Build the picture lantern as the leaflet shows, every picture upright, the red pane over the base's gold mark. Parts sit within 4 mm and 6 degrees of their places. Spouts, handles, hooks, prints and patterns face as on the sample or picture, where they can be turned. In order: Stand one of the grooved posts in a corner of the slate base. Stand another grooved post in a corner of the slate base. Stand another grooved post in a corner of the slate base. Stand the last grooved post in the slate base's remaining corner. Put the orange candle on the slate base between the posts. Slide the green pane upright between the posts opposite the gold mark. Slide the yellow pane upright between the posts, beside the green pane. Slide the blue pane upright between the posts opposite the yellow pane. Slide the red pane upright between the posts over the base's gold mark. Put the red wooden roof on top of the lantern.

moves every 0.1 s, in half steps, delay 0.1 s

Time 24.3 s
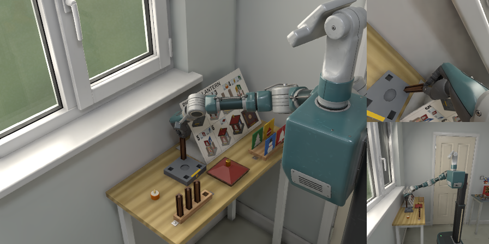C536 R485769599513598515422501562000t515540624i517551626m506544568r490541561l479540555e580707563

R504530493t501509497i501490496
R505540496t502510497i502489496m500500499r500500499l500500499
R507548497i502489496
R508548496t503507498i501492497
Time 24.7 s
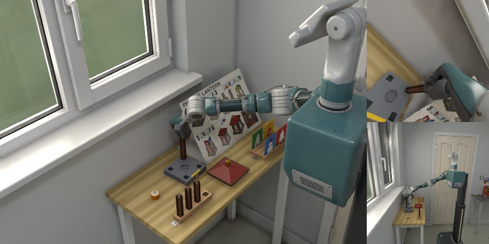C536 R485772599513598516422500562000t514542624i518552626m506544568r490541560l479540554e578709562

R510544492
R510538492
hold
hold
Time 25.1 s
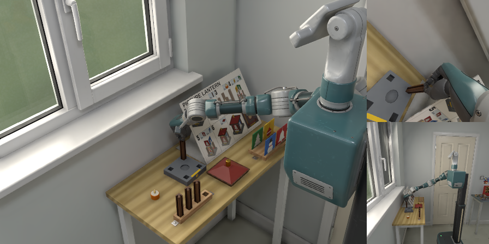C536 R485773599512598516422499562000t512542623i516552626m506544567r490541560l479540554e578709561

R509536494
R509524497m500500501r500500501l500500501
R507512500
R506498502
R504484501
